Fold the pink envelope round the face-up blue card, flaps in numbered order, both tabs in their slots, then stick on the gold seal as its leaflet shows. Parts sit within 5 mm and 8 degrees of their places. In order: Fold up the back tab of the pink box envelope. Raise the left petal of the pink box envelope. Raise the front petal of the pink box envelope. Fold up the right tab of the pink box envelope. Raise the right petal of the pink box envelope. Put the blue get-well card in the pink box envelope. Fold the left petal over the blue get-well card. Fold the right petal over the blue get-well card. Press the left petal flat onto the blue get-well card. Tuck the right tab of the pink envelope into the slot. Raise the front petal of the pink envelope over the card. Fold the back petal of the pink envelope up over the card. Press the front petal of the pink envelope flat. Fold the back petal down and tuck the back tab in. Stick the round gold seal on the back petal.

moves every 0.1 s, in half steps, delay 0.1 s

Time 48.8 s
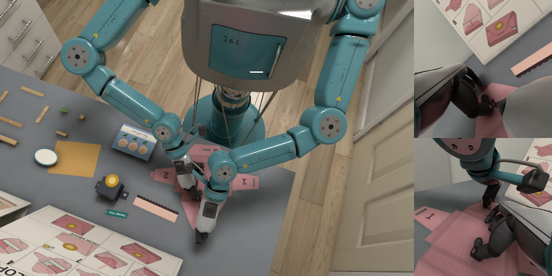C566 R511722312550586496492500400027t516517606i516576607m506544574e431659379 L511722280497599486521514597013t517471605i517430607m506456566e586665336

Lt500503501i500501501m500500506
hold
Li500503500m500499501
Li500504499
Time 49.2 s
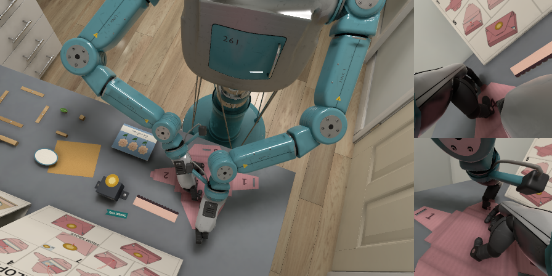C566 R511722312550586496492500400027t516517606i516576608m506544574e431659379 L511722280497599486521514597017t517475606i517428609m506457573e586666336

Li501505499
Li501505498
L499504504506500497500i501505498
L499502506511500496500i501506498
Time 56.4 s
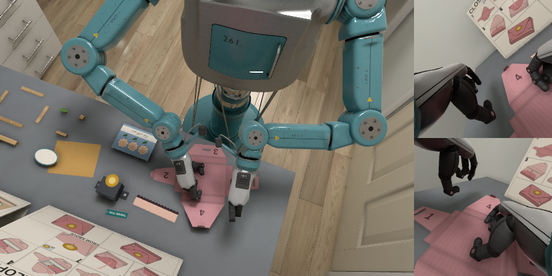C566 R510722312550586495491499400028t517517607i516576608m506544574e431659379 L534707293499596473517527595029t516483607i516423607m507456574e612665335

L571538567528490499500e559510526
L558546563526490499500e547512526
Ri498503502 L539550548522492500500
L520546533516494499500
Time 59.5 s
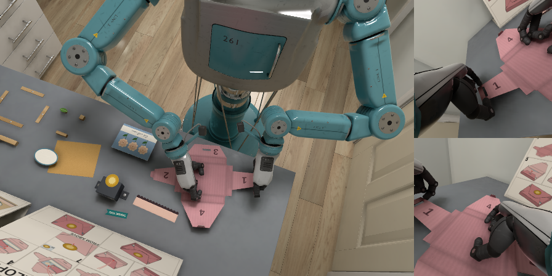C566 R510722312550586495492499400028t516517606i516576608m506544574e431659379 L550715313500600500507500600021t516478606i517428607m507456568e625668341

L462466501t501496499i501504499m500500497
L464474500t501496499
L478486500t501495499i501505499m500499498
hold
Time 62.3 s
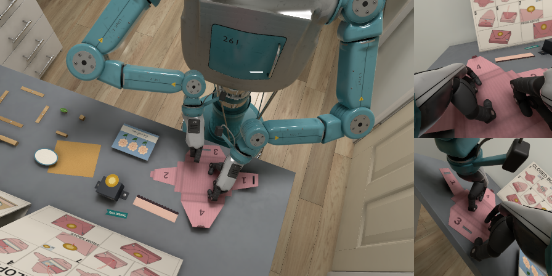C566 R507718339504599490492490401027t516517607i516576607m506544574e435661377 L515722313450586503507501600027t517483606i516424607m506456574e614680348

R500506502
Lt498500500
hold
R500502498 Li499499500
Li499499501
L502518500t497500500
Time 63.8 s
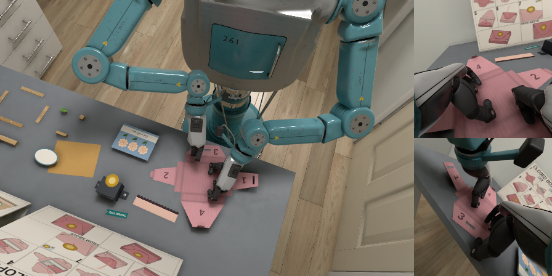C566 R507720340499599490493490401027t516517607i516576607m506544574e437663376 L515722313449586503508500600027t517483607i516424607m506456574e614680348

hold
R500506498 Lt496500500
R504514497
R505518495
R503516493
R501510492
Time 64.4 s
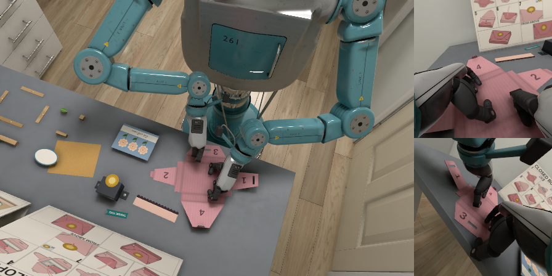C566 R508722340499599490493490401027t516517607i516576607m506544574e437664376 L515722313449586503507501600027t517483607i516424608m506456574e614680348

R498506490 Lt495500500
R498506486 Li499498501
R498506486
R498504488
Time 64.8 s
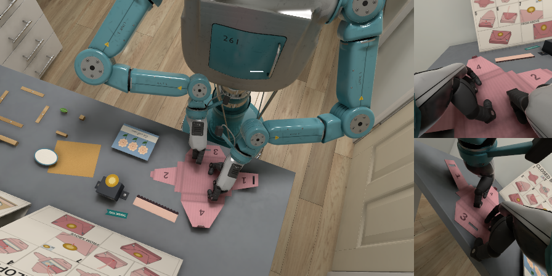C566 R508722338499600490493490401028t516517607i516576607m506544574e438664376 L515722313449586503507501600027t517483607i516424608m506456574e614680348

R496502491498500498500
R496498491497500496500 L502520500
R496492491497500494500t500502499
R498484488499500492500
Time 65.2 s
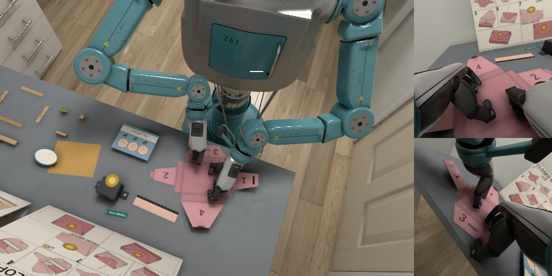C566 R508722338500600490493490401029t516516607i516576607m506544574e437663376 L515722313449586503507501600027t516482607i516424608m506456574e614680348

R498476486498500490500t500503498e484482501
R500480488498500490500
R498488488t500503498 Lt495501500
hold
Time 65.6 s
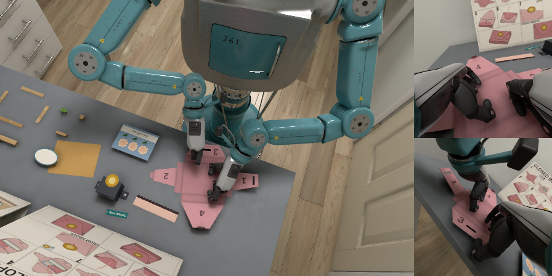C566 R508719337507599490493490401028t516516607i516576607m506544574e434661377 L515722313449586503507501600027t516482606i516423607m506456574e614680348

Rt500503498 Lt495502500
Rt500503499
Li499500501
hold
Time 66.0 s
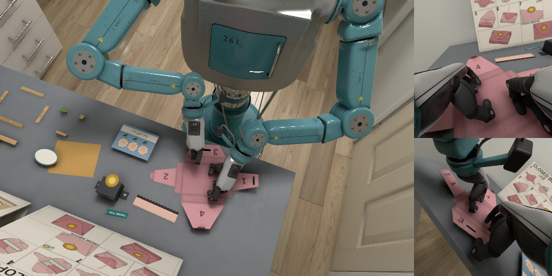C566 R508718337507599490493490401027t516517606i516576607m506544574e434661377 L515722312449586503507501600027t516481606i516423608m506456574e614680348

Lt496503500
Rt501503499
Li500501501
R498496488498500498500 Lt496504500
R499488484499498494500
R498484480498498490500
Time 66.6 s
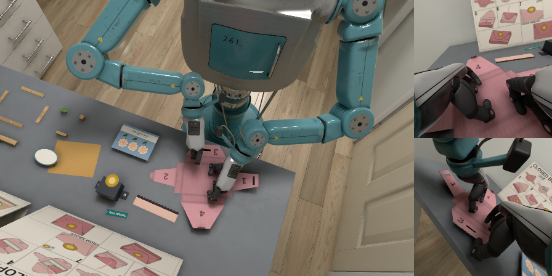C566 R508717337508599489493490401028t516517607i516576607m506544574e434661377 L515722312449586503507501600027t516482607i516423608m506456574e614680348

R498484476498500488500
R496486476498500488500t500502499
R495488474498500490500 Lt497504500
R497494482499500494500
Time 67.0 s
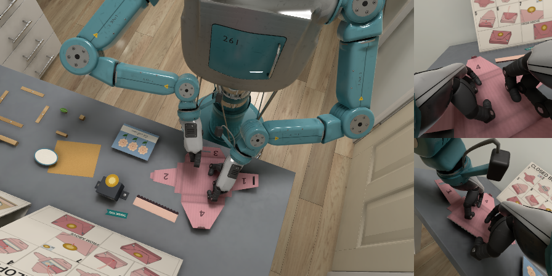C566 R508714333516598489493490401026t516519606i516576607m506544574e431658379 L515722312449586503507500600027t516482607i516424608m506456574e614680348

Rt500500499
R501502504t500499500 Lt497504500
R500502514
R497492519t500498500 Li499500500
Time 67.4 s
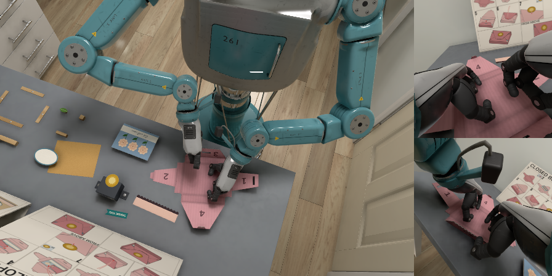C566 R508714332518598488493490401026t516519606i516576607m506544574e430658379 L515722312449586503507500600027t516482607i516424608m506456574e614680348

R497482517t500498500
R497486509e495512517
Rt500499500e500538533
Re505552542
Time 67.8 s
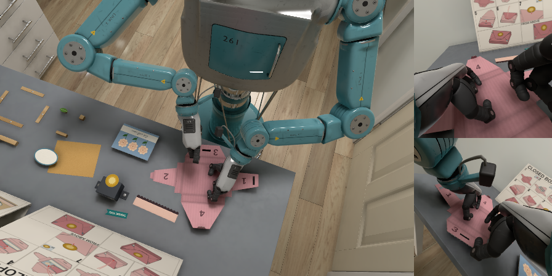C566 R507711335518598488493489401027t516518606i516576607m506544574e429658381 L515722312449586504507500600027t516482607i516424608m506456574e614680348

Re510554545 Li500499500
Re514554546 Lt498505499
Re518554546
Re522554545
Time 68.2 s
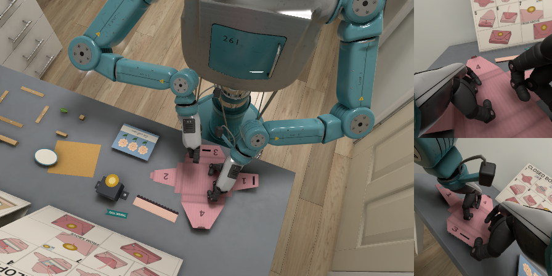C566 R507711335518598489493490401027t516518606i516576607m506544574e431669390 L515722312449586504507500600027t516482607i516424608m506456574e614680348

Re526552546
R500500498e533552547
Re539550548 Li499499500
Re543550549
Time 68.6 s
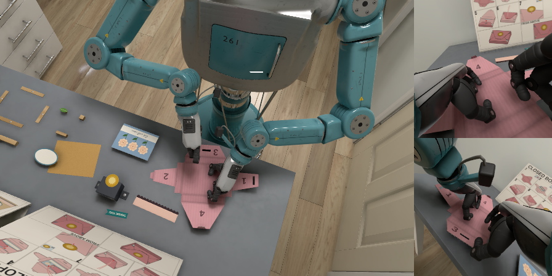C566 R507711335518598489493490401027t516518606i516576607m506544574e436680400 L515722312449586504507500600027t516482607i516424607m506456574e614680348

Rt500501500i500499500e547546549 Lt497505499
R490500492498490502500t500504500i500495500e521522529
R480498479499474504500e478488504
R466496467497458505500t500504500i500495500e442456482
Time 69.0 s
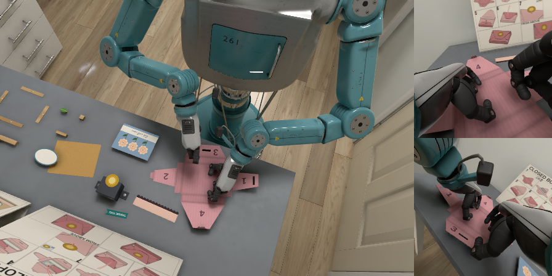C566 R506711334518598489499489401023t516520606i516573607m506544574e444688409 L515722312449586504507500600027t516482607i516424607m506456574e614680348

R454494459497444507500i500497500e422432473
R444494457497436509500e422420471
R438496458497434509500t500497500e434420471
R435500463497434507500t501502499i501495499m500500499
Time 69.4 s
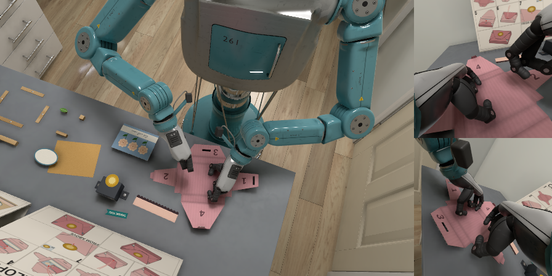C566 R496710326515599494539489409019t516523606i517570607m506544574e431676404 L515722312449586504507500600028t516483607i516424607m506456574e614680348

R433504465497434507500t501502500i500499500m500500501 Li499500500
R434508469495436507500t500503500i500498500m500500499
R435516475495434507500i500502501m500500501 Lt497505498
R442524480495436507500
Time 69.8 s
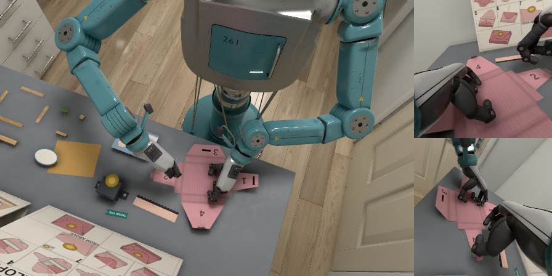C566 R482711320511599498577490437016t517524606i517567607m506544574e423664397 L515722312449586504507500600028t516483607i516424607m506456574e614680348

R451534484495438507500
R468538489497446507500 Li499500501
R483536495497458507500
R494524499499474504500
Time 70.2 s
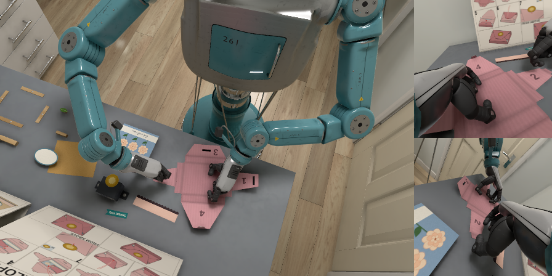C566 R473718317508600499596492473016t517525606i517569608m506544575e427663389 L515722312449586504507500600028t516483606i516424607m506456574e614680348

R496510499
R498502498500498502500
hold
hold
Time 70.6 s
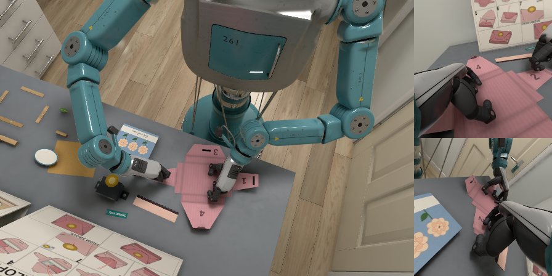C566 R473720317506600499598494481016t517525606i517569608m506544575e429664386 L515722312449586503507500600028t516483606i516424607m506456574e614680348

R500502500
Lt497504499
hold
Lt497504498
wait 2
R500510498 Lt497503498
R501520496 L503520504
R504520497 L502520502i499499501
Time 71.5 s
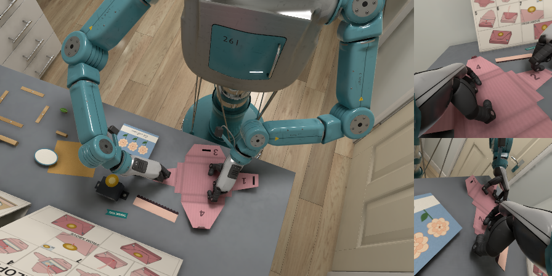C566 R473721317506600499598494481016t517525606i517569608m506544575e429664386 L515722312449586503507500600028t516483606i516424607m506456574e614680348

R504514497 L500520500
R504508499
R508506499i499501500
R510506498
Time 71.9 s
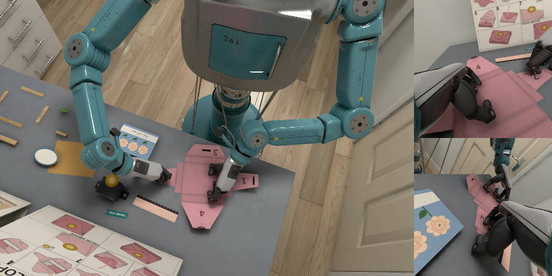C566 R473723317506600499598494481016t517525606i518568607m506544575e430665386 L515722312450586503507500600028t516483606i516424607m506456574e614680348

R508506499500500502500
R506506499501500506500t501499501
R506504499502500510500
R506502499504500511500t501500501i499501501 L502520500
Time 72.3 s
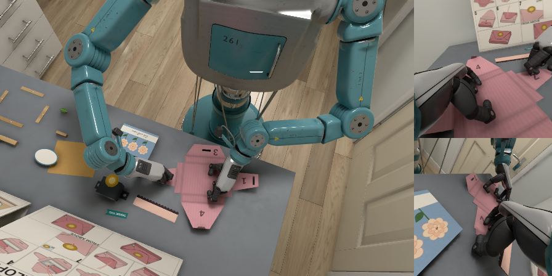C566 R475723317504600499598496481016t517524606i517568607m506544575e430665386 L515722312450586503507500600028t516483606i516424607m506456574e614680348

R504502499504500513500i499502502
R506500499502500514500 Lt498503499
R506500499502500514500
R508500499i499503502
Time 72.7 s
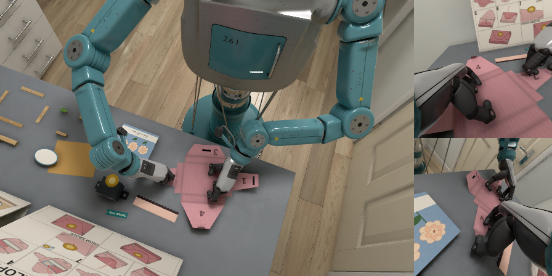C566 R475722317495600501598505481017t517524607i517568607m506544575e431664384 L515722312449586504508500600028t516483606i516424608m506456574e614680348

R510500500502498500500t500502499
R512502500499500492500
R514502500498500488500t501503498
R518502499498500486500 Li499498501
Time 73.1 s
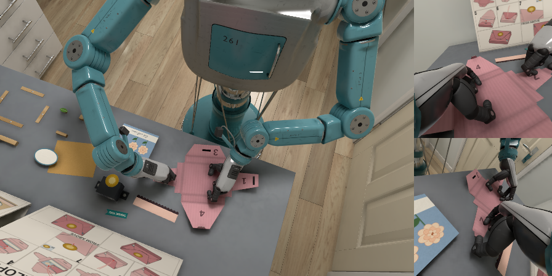C566 R475722317493600501598507481019t517522608i517570609m506544575e431664383 L515722312450586504508500600028t516483606i516424608m506456574e614680348

R522504498498500486500t501505497i500500499
R526506497500500486500t501507496i500499499 Lt499503499
R528508497500498486500
R526506497t501510495
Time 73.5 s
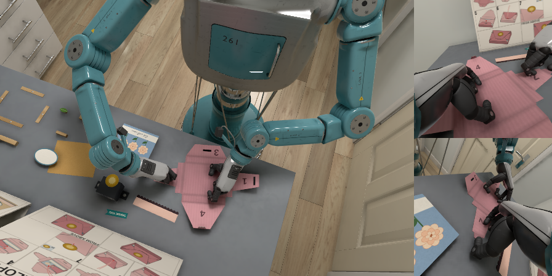C566 R477722317501600499598498481022t516519608i517570608m506544575e431665385 L515722312450586504508500600028t515483606i516423608m506456574e614680348

R520504498499500496500t501511495 Lt501503499
Li500499500
R512502500t501505498i501497499m500500499
R508496501t501507498i501493498m500500497
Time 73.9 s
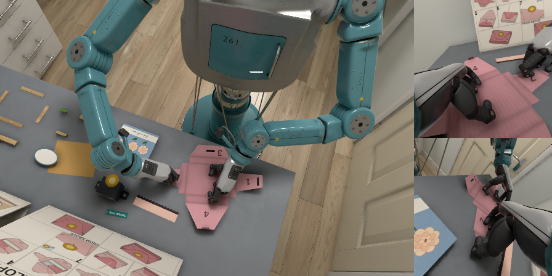C566 R479723316505600499598495481021t516521606i517570608m506544575e432666385 L515722312450586503508500600028t516483606i516423607m506456574e614680348

R506490499t501510498i502491497
R502482500t501509498i501494498m500500497
R498480500500502500500t501500500i499508502m500500502 Li499500501
R494488499502518500500t499490501i497516502
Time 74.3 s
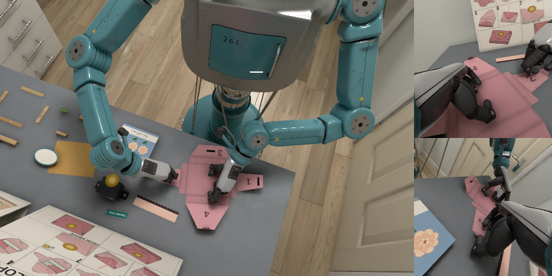C566 R479721316505600499598494481011t517526605i519562605m506544572e431666385 L515722312450586504508500600028t517483606i516423607m506456574e614680348

R492494499502538500500
R490496502502558502500i499507500
R490492502502572502500
R490492502502578502500
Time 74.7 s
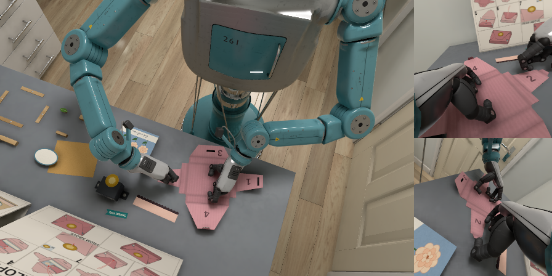C566 R478719317504600499590496457028t516517607i516577607m506544574e427665390 L515722312450586503508501600028t517483606i516423607m506456574e614680348

R492494503502580502500
R494500503502580502500
R496506501502580502500
R498510500502578502500 Li499501502
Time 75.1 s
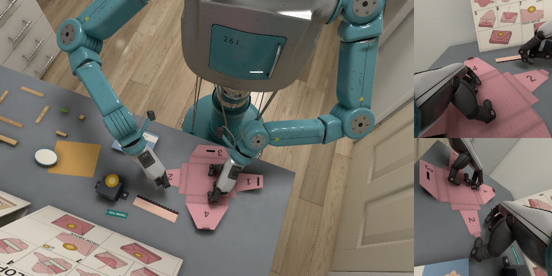C566 R476717318502600499553498415029t516516607i516577607m506544574e424666399 L515722312450586503508501600028t517483606i516423607m506456574e614680348

R498510498502574502500 Lt499503500
R498510498502562502500
R500508500500546502500
R500506500500526502500
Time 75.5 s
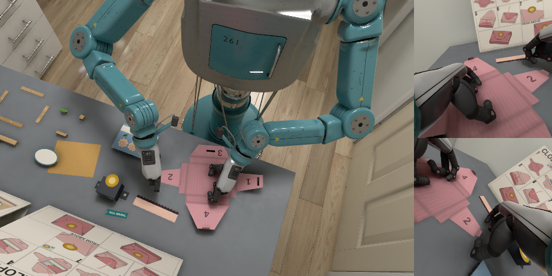C566 R476719318501600500504500400029t516516607i516577607m506544574e429674400 L515722311450586503508501600028t517483607i516424608m506456574e614680348

hold
hold
hold
Li499499500
hold
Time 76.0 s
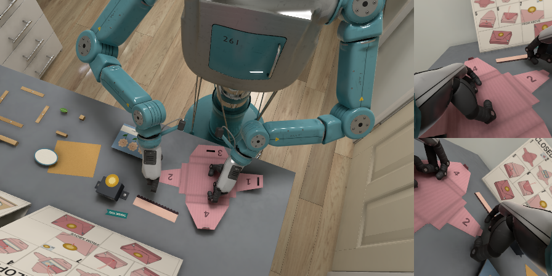C566 R476719318500600500493500400029t516516607i516577607m506544574e432676400 L515722311450586503507501600028t517483607i516424608m506456574e614680348

hold
R500500498500482498500t501505499i501495500 L499522504
R497498496500462498500
R495498497498442498500t501505500i501495500 L497524505
R497498496498428498500i500495500 L497526505
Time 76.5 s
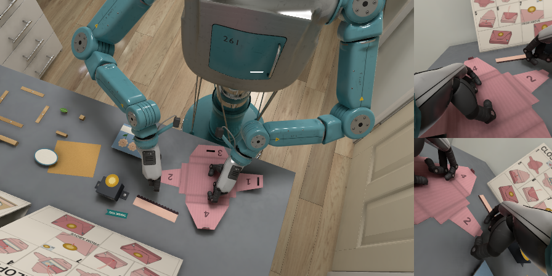C566 R476719318500600500511500401023t517520606i517573607m506544574e429674400 L515722312450586503508501600028t517483606i516424607m506456574e614680348

R497502496497420496500t500502500i500497500
R497506494497420496500
R497508494497420496500t500502500
R497508496497420496500t500501500i500497500
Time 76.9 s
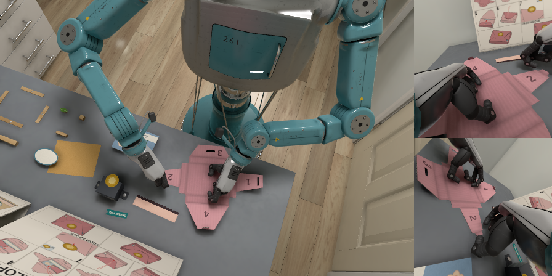C566 R476720317502600498563497422018t517523606i517569607m506544574e423665398 L515722312449586504508500600028t517483606i516424607m506456574e614680348

R499508496497422496500i500499500
R502508498497428496500t500501500i500498500 Li500500501
R502506498498440498500i500501500
R500506498500454498500
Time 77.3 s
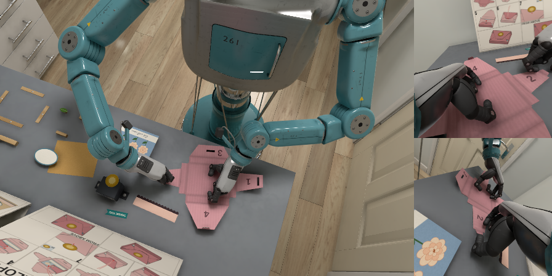C566 R476721317505600498594494465016t517525606i517568607m506544574e426664390 L515722312449586504508500600028t517483606i516424607m506456574e614680348

R501510496500474500500
R503516493
R507512495
R509506496 Lt498503500i499500502
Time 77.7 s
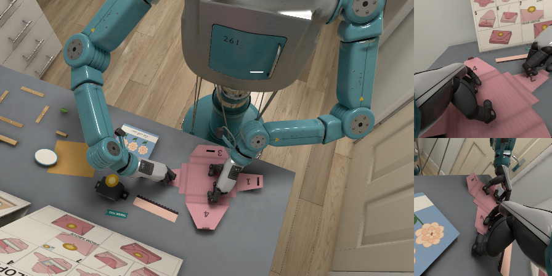C566 R477723316506600499598494481016t517525606i517569607m506544574e430665385 L515722312449586504508500600028t517483606i516424607m506456574e614680348

R509502496501500506500
R506500497502500512500
R506498499505500515500
R506498499505500515500
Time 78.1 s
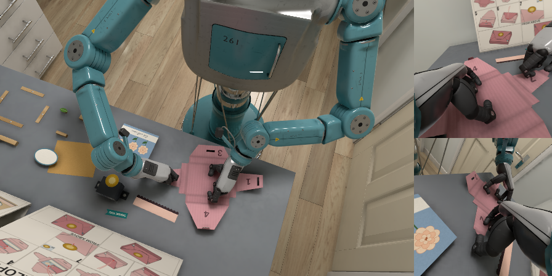C566 R478723316500600500598500481016t517525606i517569607m506544574e431664384 L515722311449586503508501600028t516483607i516424608m506456574e614680348

R508498497502500512500
R506500497501500508500t501500500
R504502497
hold
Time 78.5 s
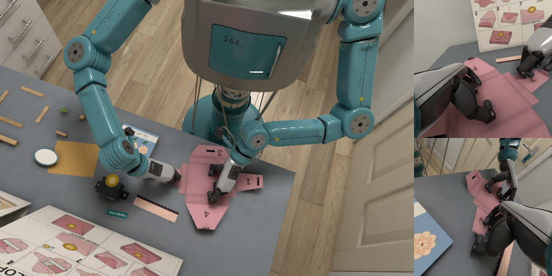C566 R479722316492600501598508481016t517525606i517569607m506544574e432663381 L515722311449586503507501600028t516483607i516424608m506456574e614680348

Li500499501
hold
hold
R502502500 Li499498501
